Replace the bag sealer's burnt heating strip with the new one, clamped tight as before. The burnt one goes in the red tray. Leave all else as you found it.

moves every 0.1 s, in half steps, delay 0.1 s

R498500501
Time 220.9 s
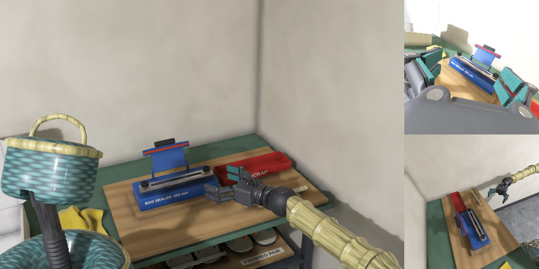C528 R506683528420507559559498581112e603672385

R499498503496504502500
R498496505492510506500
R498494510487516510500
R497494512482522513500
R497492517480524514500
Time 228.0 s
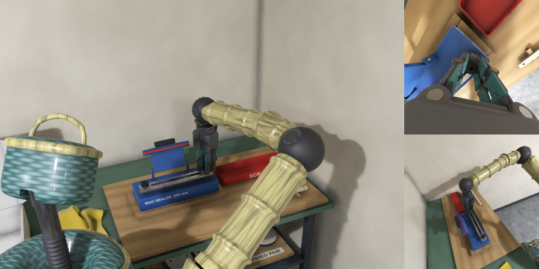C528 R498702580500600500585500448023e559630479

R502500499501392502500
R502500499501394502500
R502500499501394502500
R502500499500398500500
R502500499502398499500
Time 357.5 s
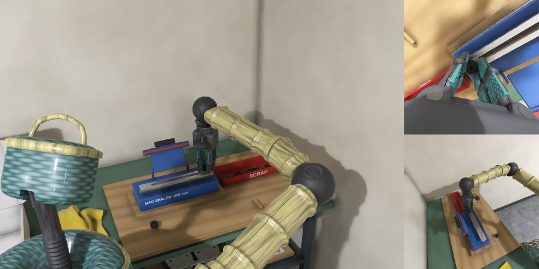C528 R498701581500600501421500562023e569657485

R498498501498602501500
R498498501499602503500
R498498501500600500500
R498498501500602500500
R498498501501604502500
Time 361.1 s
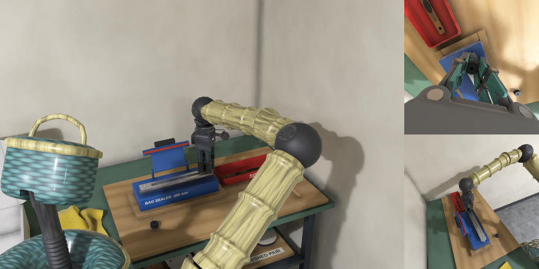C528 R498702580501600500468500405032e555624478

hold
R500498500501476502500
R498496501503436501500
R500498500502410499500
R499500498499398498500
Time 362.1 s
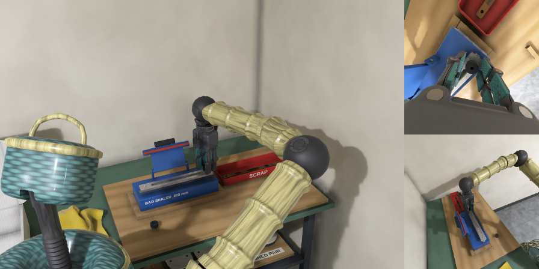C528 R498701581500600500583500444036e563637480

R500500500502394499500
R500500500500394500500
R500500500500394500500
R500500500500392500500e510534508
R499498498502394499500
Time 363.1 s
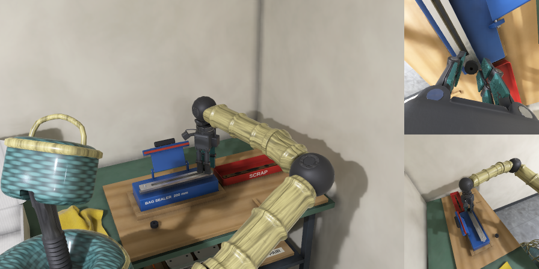C528 R498701581500600500519500598036e568651484

R501500497502398499500
R500500500502398499500
R498500501500398500500
R498500501499400498500
R498500501502398499500e503524507
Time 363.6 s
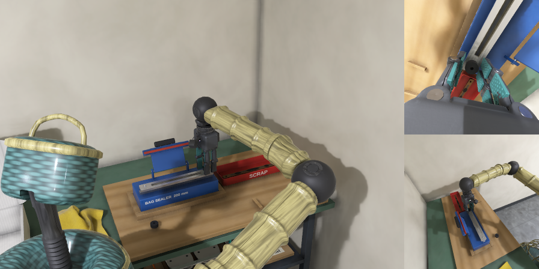C528 R498701581500600500430500572036e569656485

R499500498502398499500
R500500500500398500500
R498500501500422500500
R498500501500462500500
hold
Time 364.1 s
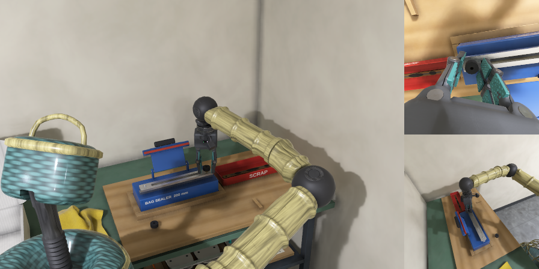C528 R498702581500600500400500497036e570661486

hold
hold
R499500498501500497482
hold
R498498501500500500500
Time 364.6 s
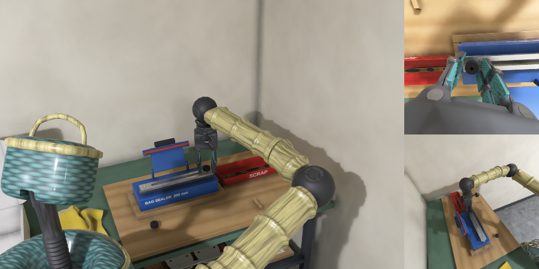C528 R498702580501600501400501496025e570660486

hold
hold
hold
R500498500500522500490
R500498500500564500500
R500498500500592500500e498488496
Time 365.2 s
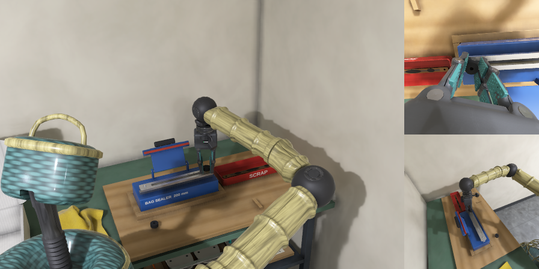C528 R498702580500600500400500509024e569659486

R498498501499600503500
R498498501499602503500
R498498501500602500500
R498498501500602500500
R498498501500602500500e497484495
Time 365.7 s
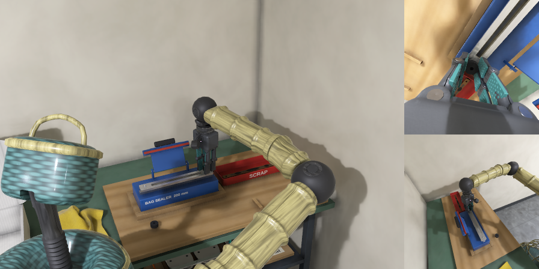C528 R498702580500600500448500585024e569654484

R500498500500602500500
R500498500501602502500
R498498501501602502500
R498498501500602500500
R498498501498604501500e494480496
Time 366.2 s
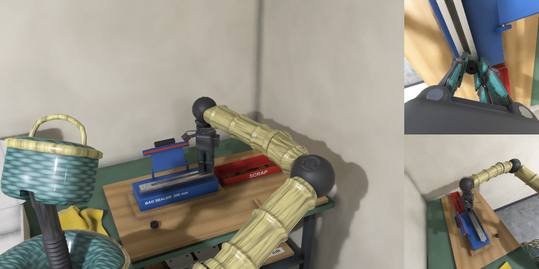C528 R498702580500600501541499591024e567648483

R498498501498606501500
R498498501501606502500
R498498501501606502500
R498498501498606501500
R498498501498606501500e489476496
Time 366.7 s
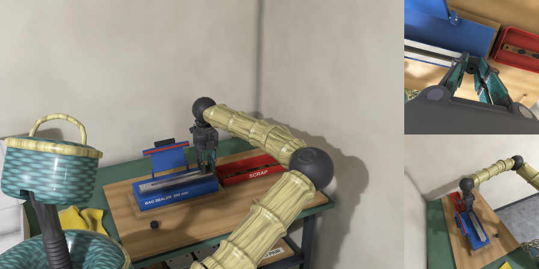C528 R498702580500600501599500515024e565641481

R498498501501606502500
R498496501501606502500
R498496501501606502500
R498496501501606502500
R498496501501608502500e484470494
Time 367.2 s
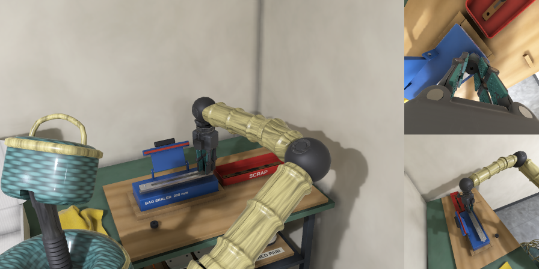C528 R498702580500600500566500425024e561632479

R498496501501606502500
R498496501501608502500
R496496502501604502500
R496496502500570500500
R498496501500526500500
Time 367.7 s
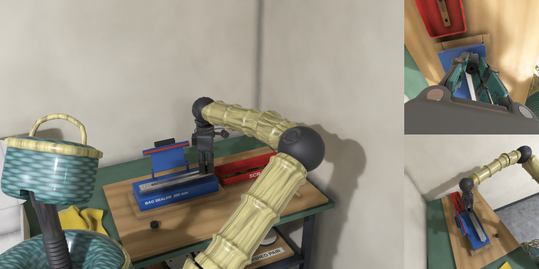C528 R498702580500600500476500403024e556624477

hold
hold
R498496501500500500512
hold
hold
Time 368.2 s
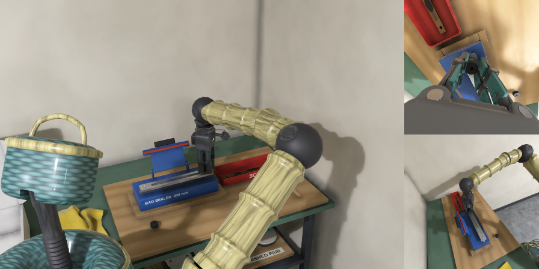C528 R498701580500600500471501404030e555623477

hold
R500500500500482500500
R499500498500442500500
R499500498500408500500e526540508
R500502500500394500500
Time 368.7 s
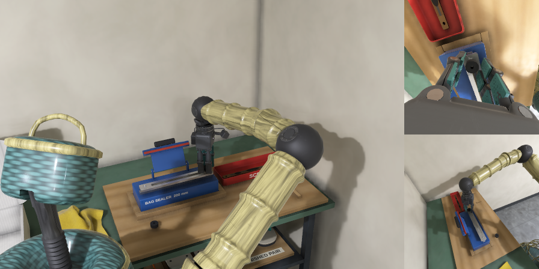C528 R498701580500600501499501400036e558628478

R501502502500394500500
R498500501500394500500
R497500499502394499500
R500500500502394499500
R500500500500394500500
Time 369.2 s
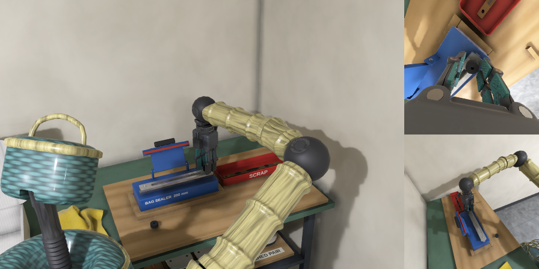C528 R498701580500600501584500446036e563637480

R500500500500394500500e513534509
R499502498502394499500
R499500498502392499500
R498498501499394498500
R498500501499394498500
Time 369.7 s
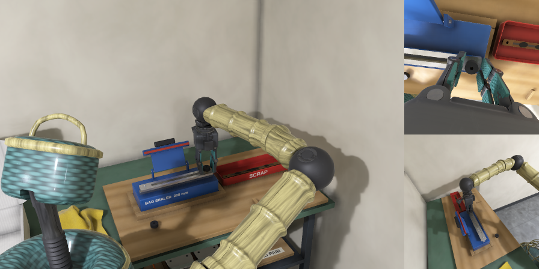C528 R498701580500600501591500542036e566645482

R498502501500396500500e510532507
R502500499500394500500
R502500499502396499500
R498498501502398499500
R497500499500400500500
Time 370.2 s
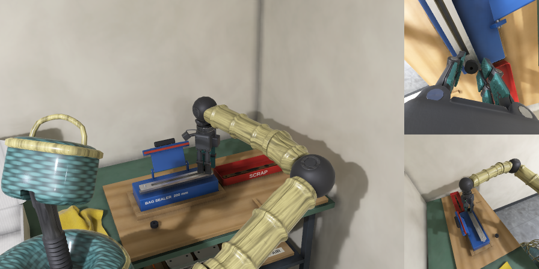C528 R498702580500600501516499599036e568651484

R500500500500400500500
R500500500502398499500e504526509
R499500498501398497500
R498502501499400498500
R498502501500398500500
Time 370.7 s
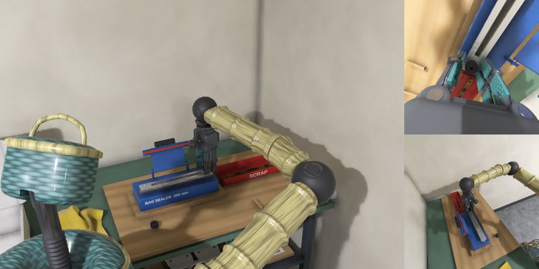C528 R498702580500600501428500570036e569657485

R500500500500400500500
R499498498502398499500
R497500499502426499500e503518505
R498500501500466500500
hold
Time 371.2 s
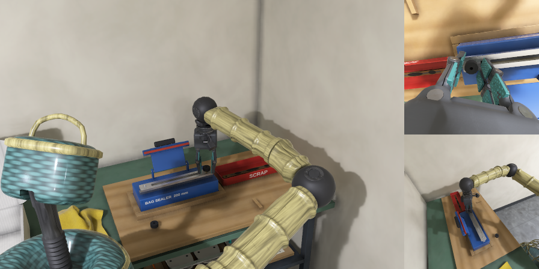C528 R498702580500600501400500497036e570661486

hold
hold
hold
R500500500500500500481
hold
hold
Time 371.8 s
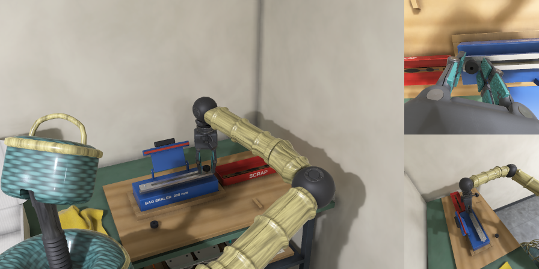C528 R498702581500600500400500496025e570661486

hold
R500500500500510500500
R500500500500546500500
R500500500500582500490
R498500501500600500500
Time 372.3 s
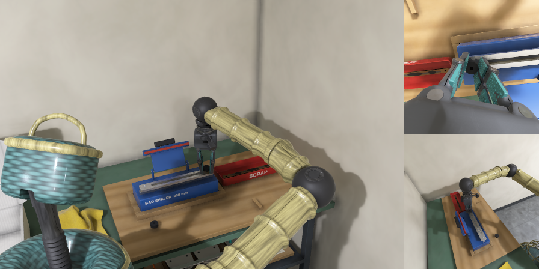C528 R498702580500600501402500519023e570659486

R498498501498602501500e497486497
R498498501498602501500
R498498501498602501500
R498498501500602500500
R498498501500600500500
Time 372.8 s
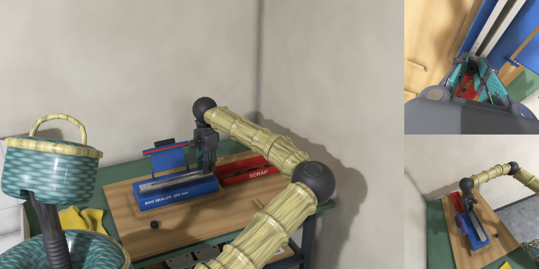C528 R498702580500600501459500591023e569654484

R498498501498600501500e496482495
R498498501498602501500
R498498501498602501500
R498498501500604500500
R498498501501604502500e495480494
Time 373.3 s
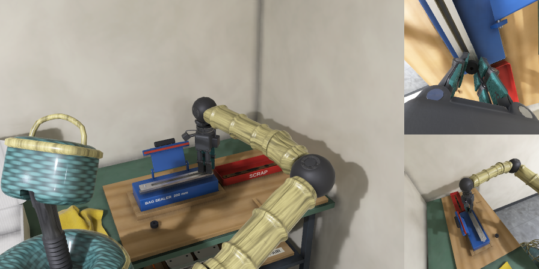C528 R498702580501600500551499586023e567648483

R498498501501606502500
R498498501499606503500
R498498501499606503500
R498498501501606502500e493476494
R498498501501608502500
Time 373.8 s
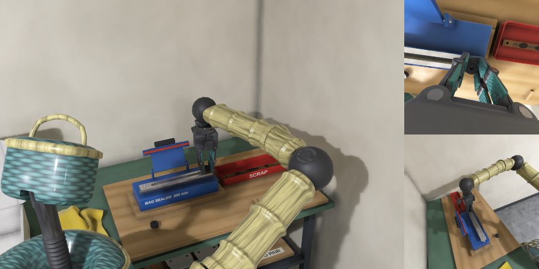C528 R498702580500600500600499504023e565641481

R498498501501608502500
R498498501501606502500
R498496501501606502500
R498496501501606502500e486472493
R498496501501606502500
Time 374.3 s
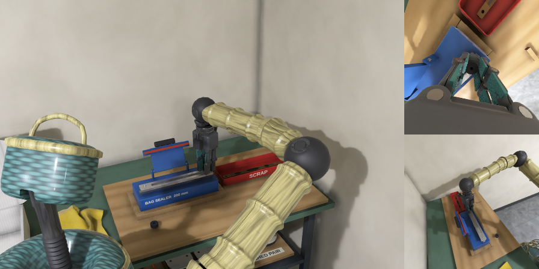C528 R498702580501600500557500418023e561632479

R498496501501606502500
R498496501501606502500
R498496501501586502500
R498496501500546500500
hold
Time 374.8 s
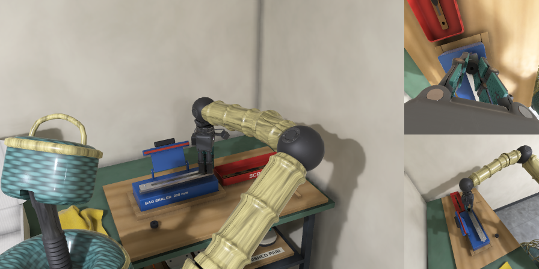C528 R498702580500600500473500404023e556624478

hold
R498496501500498500513
hold
hold
R499500498500500500500
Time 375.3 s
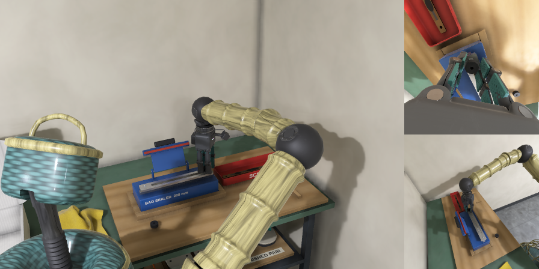C528 R498701580500600500471501404036e556624478

R499502498500496500500
R500500500500460500500
R500500500500418500500e523536507
R500500500500398500500
R500500500500392500500
